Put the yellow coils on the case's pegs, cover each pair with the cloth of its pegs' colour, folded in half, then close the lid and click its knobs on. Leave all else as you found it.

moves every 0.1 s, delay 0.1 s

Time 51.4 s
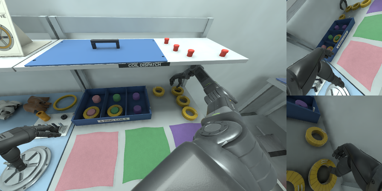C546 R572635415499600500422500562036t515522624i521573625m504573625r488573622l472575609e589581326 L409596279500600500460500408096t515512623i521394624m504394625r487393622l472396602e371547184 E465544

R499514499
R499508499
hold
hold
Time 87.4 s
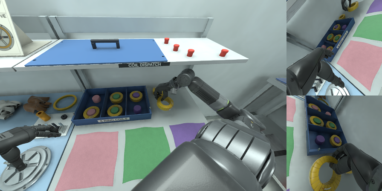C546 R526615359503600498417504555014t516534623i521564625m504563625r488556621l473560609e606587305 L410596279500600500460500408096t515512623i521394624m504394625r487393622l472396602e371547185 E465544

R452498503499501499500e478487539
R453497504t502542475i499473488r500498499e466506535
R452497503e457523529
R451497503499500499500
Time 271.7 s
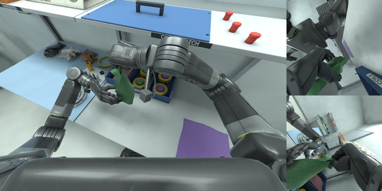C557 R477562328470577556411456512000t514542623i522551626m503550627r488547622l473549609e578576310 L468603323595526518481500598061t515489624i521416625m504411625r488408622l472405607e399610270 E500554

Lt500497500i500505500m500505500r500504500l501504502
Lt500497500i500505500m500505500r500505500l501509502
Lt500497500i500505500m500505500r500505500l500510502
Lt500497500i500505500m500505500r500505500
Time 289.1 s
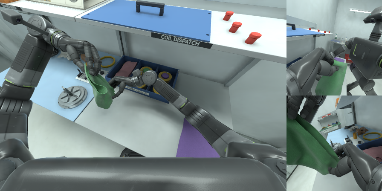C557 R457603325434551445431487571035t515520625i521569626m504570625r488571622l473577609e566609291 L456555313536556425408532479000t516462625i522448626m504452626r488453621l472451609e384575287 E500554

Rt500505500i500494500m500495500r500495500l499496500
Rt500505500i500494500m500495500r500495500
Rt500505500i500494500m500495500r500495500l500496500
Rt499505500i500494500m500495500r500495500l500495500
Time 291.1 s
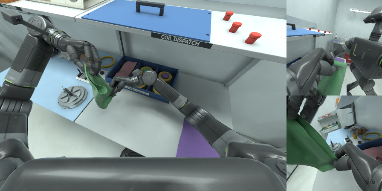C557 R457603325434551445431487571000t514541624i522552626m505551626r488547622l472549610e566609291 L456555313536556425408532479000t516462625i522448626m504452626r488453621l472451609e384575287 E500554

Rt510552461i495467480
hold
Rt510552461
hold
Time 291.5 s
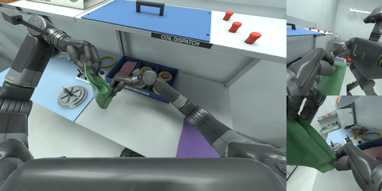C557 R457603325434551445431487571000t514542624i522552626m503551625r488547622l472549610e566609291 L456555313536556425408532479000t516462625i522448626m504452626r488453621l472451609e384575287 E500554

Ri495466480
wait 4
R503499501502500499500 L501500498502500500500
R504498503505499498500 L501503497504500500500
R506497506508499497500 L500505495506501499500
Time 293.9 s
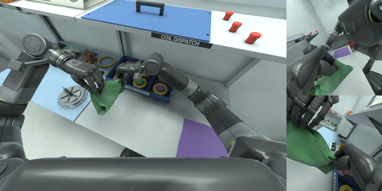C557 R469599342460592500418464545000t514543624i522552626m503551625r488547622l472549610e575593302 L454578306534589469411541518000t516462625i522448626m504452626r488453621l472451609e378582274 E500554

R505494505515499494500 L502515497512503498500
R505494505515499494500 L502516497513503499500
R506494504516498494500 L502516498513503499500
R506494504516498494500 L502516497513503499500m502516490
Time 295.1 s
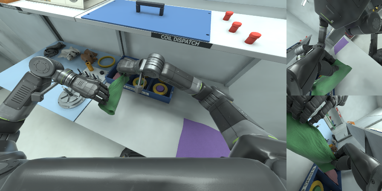C557 R474594349478587543409465524000t514544624i522553626m503551625r488547622l472549610e577588305 L455594306538592502416534542000t516462625i522448626m504453625r488453621l472451609e375586263 E500554

hold
hold
hold
R503499503 L503499503
R505499508 L505499508
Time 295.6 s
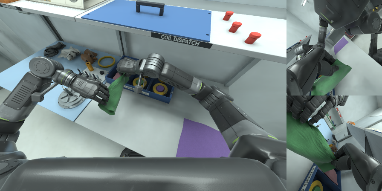C557 R474594349478587544409465524000t514544624i522553626m503551625r488547622l472549610e578588305 L455594306538592502416534542000t516462625i522448626m504453625r488453621l472451609e375587264 E500554

R507500514 L507500514
R508500518 L508500518
R510500523 L510500522
R512500526 L511500525
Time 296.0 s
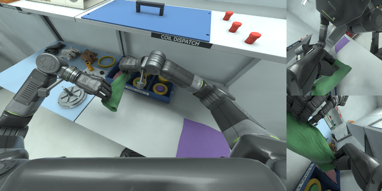C557 R477595356478587544409465524000t514544624i522553626m503551625r488547622l472549610e579586305 L458594313538592502416534542000t516462625i522448626m504453625r488453621l472451609e380589270 E500554

R513500527499500501500 L512500526499500500500
R512500527 L512500526
R512500527 L512500526
R512500527 L511500527
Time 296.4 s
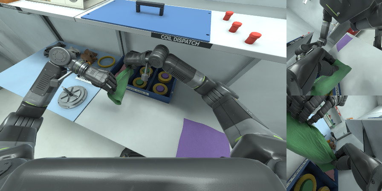C557 R481595367477588542410465525000t514544624i522553626m503551625r488547622l472549610e580583306 L463595324538592500416535542000t516462625i522448626m504453625r488453621l472451609e387591280 E500554

R512500527 L512500526
R512500527 L512500526500500500500
R512500527 L512500526e517495521
R512500527 L511500526e517494521
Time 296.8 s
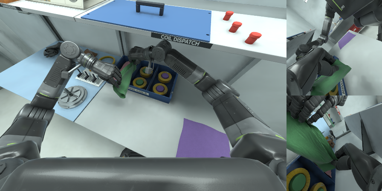C557 R486596378477588542410465525000t514544624i522553626m503551625r488547622l472549610e579581308 L467595334538592500416535542000t516462625i522448626m504453625r488453621l472451609e394590288 E500554

R512500527 L512500527500500500500e518494520
R512501527 L512501526
R512500527500500500500 L512500527
R512501527 L511501526500500500500
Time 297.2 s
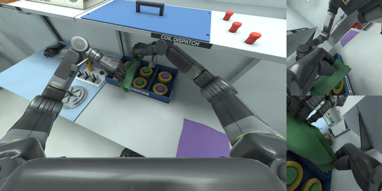C557 R490597389477588542410465525000t514544624i522553626m503551625r488547622l472549610e575578309 L471596345538592499416535541000t516462625i522448626m504453625r488453621l472451609e402588296 E500554

R512500527 L512500526
R512500527500501500500 L512501526
R512500527 L511501526500500500500
R512501526499500500500 L511501526499500499500
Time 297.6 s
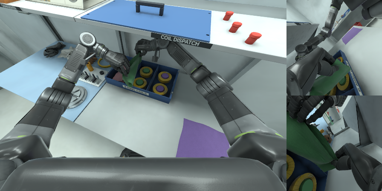C557 R495597400477588542410465525000t514544624i522553626m503551625r488547622l472549610e569575312 L476597356539592498416536541000t516462625i522448626m504453625r488453621l472451609e411584303 E500554

R510501524 L510500524
R509500520 L509500520
R507500515 L507500514
R506499511 L505500510i495535479
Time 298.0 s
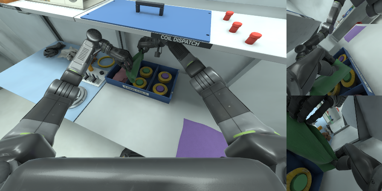C557 R499598408477588541410465525000t514544624i522553626m503551625r488547622l472549610e562571314 L479597364540592497417537541000t516462625i522448626m504453625r488453621l472451609e419580309 E500554

R503499505 L503499505
hold
hold
hold
R501499499
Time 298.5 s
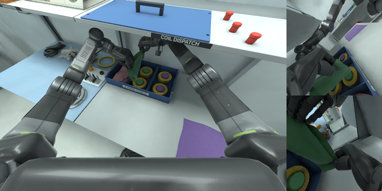C557 R499598410477588541410465525000t514544624i522553626m503551625r488547622l472549610e559569315 L480598366540592498417537541000t516462625i522448626m504453625r488453621l472451609e420579310 E500554

L500499499
R501499499500500501500 L499499499
hold
R501499498
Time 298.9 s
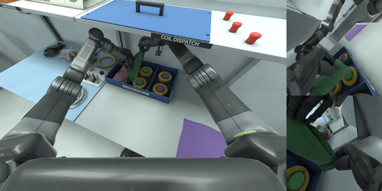C557 R499598410477588541410464525000t514544624i522553626m503551625r488547622l472549610e559569315 L480598366540592498417537541000t516462625i522448626m504453625r488453621l472451609e420579310 E500554

hold
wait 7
R501501498 L500501498501500502500
R501504498 L499505498501499504500
R502509497500500501500 L498509499502499507500
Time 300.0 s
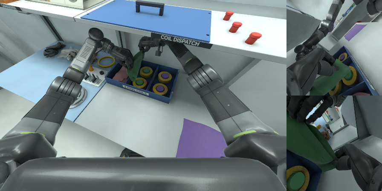C557 R499599410477588541410464525000t514544624i522553626m503551625r488547622l472549610e559570315 L480599366537593499416535541000t516462625i522448626m504453625r488453621l472451609e420579309 E500554

R502511497500500502500 L497512499503499508500
R504513497500500502500 L498513498504499510500
R504513496500499502500 L500514497505498511500
R506512496500499502500 L504513496505498511500
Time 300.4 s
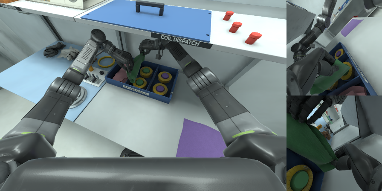C557 R500605409474588540411462525000t514544624i522553626m503551625r488547622l472549610e560573314 L478604366525597504411522541000t516462625i522448626m504453626r488453621l472451609e419579309 E500554

R508511496500500502500 L507512495504498511500
R510510495500500502500 L510510494503498511500
R511509495499500502500 L513509493503499511500
R512508495499499502500 L514507493503499510500e504497503
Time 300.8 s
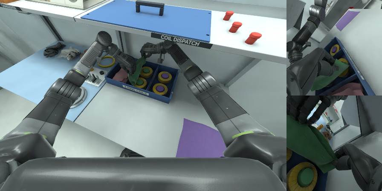C557 R503609408472587540412460525000t514544624i522553626m503551625r488547622l472549610e562577312 L481609365511599509408506540000t516462625i522448626m504453626r488453621l472451609e419580308 E500554

R512507495499499502500 L515507493504499510500
R513507494500499503500 L514507493504498510500
R512507494500500503500e510506497 L515507492503499510500
R512508495499500503500m503483490e508504497 L515507492503499510500
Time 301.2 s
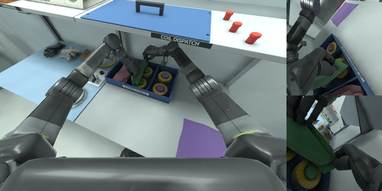C557 R507613406468587539413457524000t514544624i522553626m503551625r488547622l472549610e566581310 L486612363497599514408492538000t516462625i522448626m504453626r488453621l472451609e421580309 E500554

R512507495499500503500 L515507493503499510500
R512509495499499503500 L514508493504498510500
R512508495 L514507493504498510500
R511508495500499502500 L513507493503499509500
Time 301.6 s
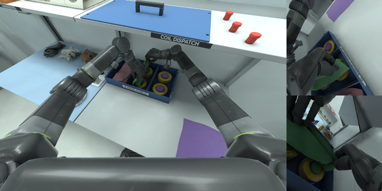C557 R511616405465586537414455524000t514544624i522552626m503551625r488547622l472549610e568583309 L491616361484597519409478536000t516462625i522448626m504452626r488453621l472451609e425579311 E500554

R511509495500500503500 L513508493502499509500
R511509495500500503500 L513509493502499508500
R511509495500499503500 L513509493502499507500
R510509495500499503500 L512509493502499506500
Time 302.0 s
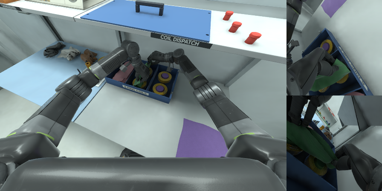C557 R515620403462585537416451524000t514544624i522552626m503551625r488547622l472549610e570586307 L495619359474594522412467534000t516462625i522448626m504452626r488453621l472451609e430579312 E500554

R510509495 L511509494502499506500
R509507496500500502500 L509509495502500506500
R507505496 L508507495501500505500
R504502498
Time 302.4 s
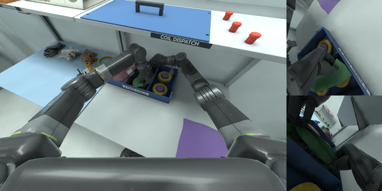C557 R518624402459584537417449523000t514544624i522552626m503551625r488547622l472549610e571588306 L499623358467591524414461533000t516462625i522448626m504453626r488453621l472451609e433579312 E500554

R501500499501500501500
hold
hold
R500498499
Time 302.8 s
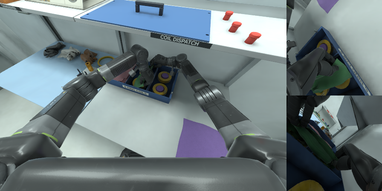C557 R518624401458583537418448523000t514544624i522552626m503551625r488547622l472549610e571589305 L499623357466591524415459533000t516462625i522448626m504453626r488453621l472451609e435579312 E500554

hold
R500497499500500499500 L499498499
R498495500 L496495500499500498500
R495491501500500498500 L493491501498500495500
R492487502500500498500 L489488502498500492500
R490483503500501497500 L487486503497501491500
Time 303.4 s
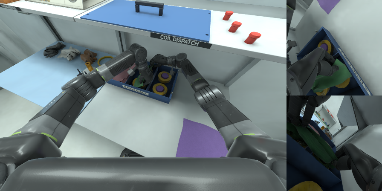C557 R517623402460584537417450523000t514544624i522552626m503551625r488547622l472549610e571587306 L498621358470593522413464533000t516462625i522448626m504453626r488453621l472451609e432579312 E500554

R490483503499501497500 L486484504497501491500
R490484503499501496500 L486483504497501491500
R490484503 L485484504498501491500
R489484503501501497500 L484486504498501490500
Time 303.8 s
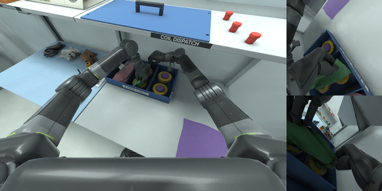C557 R514617403464586536415454525000t514544624i522552626m503551625r488547622l472549610e570584308 L493616360482596519410476536000t516462625i522448626m504453626r488453621l472451609e426579311 E500554

R489484504501501497500 L484487504498501490500
R488484504501501496500 L483487505498501489500
R488485504501500496500 L483488505499501490500
R488485504501500496500 L482489505499501490500
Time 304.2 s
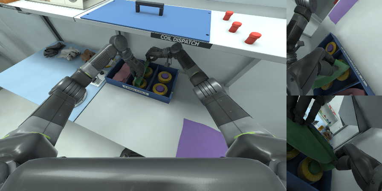C557 R510613405467587537414456525000t514544624i522553626m503551626r488547622l472549610e569581310 L489612362494598517408488538000t516462625i522448626m504453626r488453621l472451609e422580310 E500554

R488486504501501496500 L482489505499502489500
R487487504501501497500 L482490505498502489500
R487488504501501497500 L482492505499501492500
R486489505501501498500 L482493506499501494500
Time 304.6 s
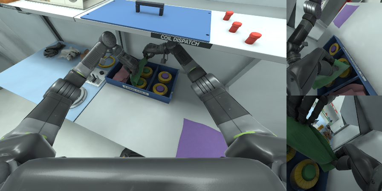C557 R505607407472588538412461525000t514544624i522553626m503551626r488547622l472549610e564576312 L482607365510598515408504540000t516462625i522448626m504453626r488453621l472451609e417580308 E500554

R486490505501501498500 L481494506500501495500
R487492505501501498500 L482494505500501495500
R488493504 L484495504500500496500
R491494503500500498500 L489497503499500496500
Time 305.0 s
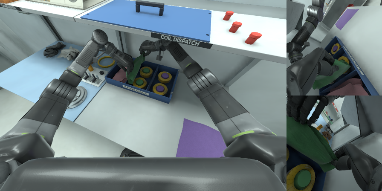C557 R499604409475588539411463526000t514544624i522553626m503551626r488547622l472549610e558572314 L475605367518597514409510541000t516462625i522448626m504453626r488453621l472451609e414580307 E500554

R495495502 L492498502
R497496501 L495498501500501499500
hold
L499498499500500500500
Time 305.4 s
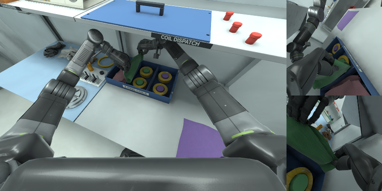C557 R496603410476589539410464526000t514544624i522553626m503551626r488547622l472549610e555569315 L472605369521597514410513542000t516462625i522448626m504453626r488453621l472451609e414579307 E500554

hold
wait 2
R503501499 L503502497500500502500
R504504498 L505504496500499504500
R506508497500500501500 L509507495500499506500
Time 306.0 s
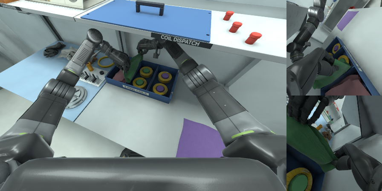C557 R497604411476589539410464526000t514544624i522553626m503551626r488547622l472549610e555570315 L473605369520597514410513541000t516462625i522448626m504453626r488453621l472451609e414579307 E500554

R508510497 L511509495500498507500
R510511497500500502500 L513510494501498509500
R510511496500500503500 L514509493502498510500e504498503
R510511496500499503500 L514508493502498511500
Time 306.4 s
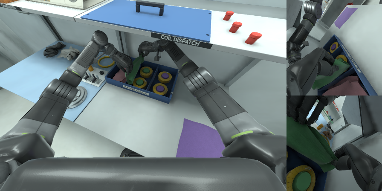C557 R499608410474589539411463526000t514544624i522553626m503551626r488547622l472549610e557574314 L476609367510598515408503539000t516462625i522448626m504453626r488453621l472451609e416580308 E500554

R510510495500499503500 L514508493502498511500
R511510495500499503500 L515508493502498510500
R511509495500500503500 L515508493502499510500
R511509495500500503500 L515508493502499510500
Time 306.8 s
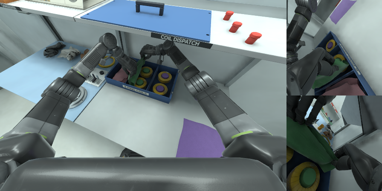C557 R502613408470587538412459525000t514544624i522553626m503551626r488547622l472549610e560578312 L481612365496598518408489537000t516462625i522448626m504453626r488453621l472451609e419579309 E500554

R511509495500499503500 L515508493502499510500
R512509495500499503500 L515509493503498510500
R512509495500499503500 L515508493503498510500
R511509495500499503500 L513509493503498511500
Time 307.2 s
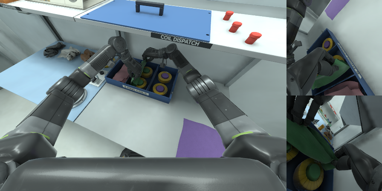C557 R506616407466586538414456524000t514544624i522553626m503551626r488547622l472549610e562581311 L486616363483596521409476535000t516462625i522448626m504453626r488453621l472451609e423579310 E500554

R511509494500499504500 L513509493502499511500
R510509495500500504500 L512511494502499509500
R510510495500500504500 L512511494502499508500
R509510495500499504500 L511512494502499508500
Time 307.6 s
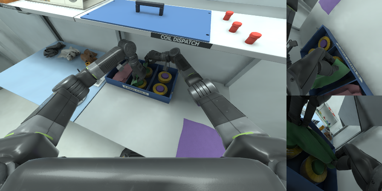C557 R509621405462585537416452524000t514544624i522553626m503551625r488547622l472549610e564584309 L490620361470593523413464533000t516462625i522448626m504453626r488453621l472451609e428579312 E500554

R509510495501499503500 L511512494502499508500
R508509496501499503500 L509511495502499506500
R507507496 L507508496502500505500
R503502498500500502500 L504504497
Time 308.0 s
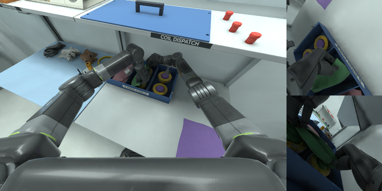C557 R512625404458583537418448522000t514544624i522553626m503551625r488547622l472549610e564586308 L493624360462589525416455531000t516462625i522448626m504453626r488453621l472451609e433579312 E500554

R501500498
hold
hold
hold
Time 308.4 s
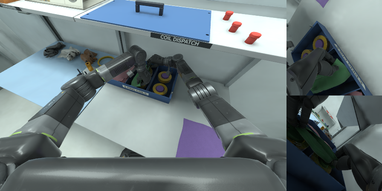C557 R513626404457582537418447523000t514544624i522552626m503551625r488547622l472549610e564586308 L494625359460588526417454531000t516462625i522448626m504453626r488453621l472451609e433579312 E500554

Rt509545468i495470483m502486492r499502500l499502500 Lt507450466i496531482m502513491r500498501l500499501
Rt505523487i498489494m501499496r499509500l498509501 Lt502472485i498512494m500499496r499490501l498492501
Rt501492499i499509498m501513499r499519500l498521501 Lt499503498i499491499m500482501r500485501l499483501
Rt501480501i499518500m500516500r500521500l500522500 Lt499515500i500482500m501484500r500483500l500481500
Rt501476502i498516499m501516501r501514500l502515499 Lt499519501i500483499m501482500r501490499l501488500
Ri499511500m500509501r501507500l502505499 Lt499515501i500489499m501490499r500491499l501493499
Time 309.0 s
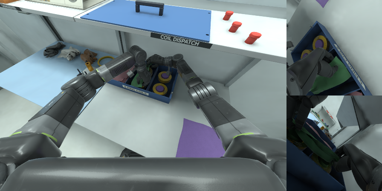C557 R513626404457582537418447523016t515534623i522565626m504564625r487566622l471570610e564586308 L494625359460588526417454531016t515467623i521436626m504437626r487437622l471433610e433580312 E500554

Rt500494500i499502499m500503500 Lt500505501i500498500m500495500r500495500l501496499
Rt500501500i500499500 Li500501500m500500501
R500498498t500502500m500499500 Lt500499500m500501500l501499500
R501497498 L501498499
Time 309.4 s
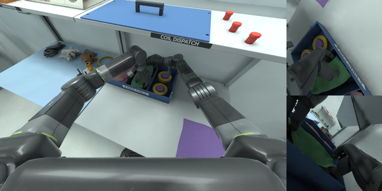C557 R513626404457582537418447523032t515523624i521570625m504570625r488570622l473572610e564586308 L494625359460588526417453531032t515477625i521430625m504430626r487430622l472428609e433579312 E500554

R503496497 L503498498
R505495496e509499500 L505497497
R507494495499500499500e512499499 L507496496
R509491495499500497500 L509494495499500498500
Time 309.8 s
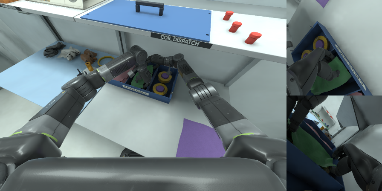C557 R514625403457582537418447522030t515524624i521570625m504569625r488570622l473572610e568586307 L495625359460588526417453531030t515476624i521431625m504431625r488430622l473428609e435579312 E500554

R511489494498501496500 L511491494497500494500
R512487494498501494500 L512488493496501489500
R512486493497501494500 L511485494495501486500
R511483494497501493500 L509483495493502483500
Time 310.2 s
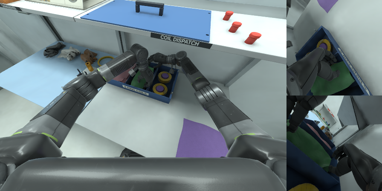C557 R518622402462585536416452525030t515524624i521570625m504569625r488570622l473572610e573587306 L499622357467592523414461533030t515476624i521431625m504431625r488430622l473428609e435580312 E500554

R510482494497502493500 L507481496493502482500
R507481496497502493500 L505481497493502483500
R504485496498501495500 L503485498494501487500
R502492498499500497500 L501491499
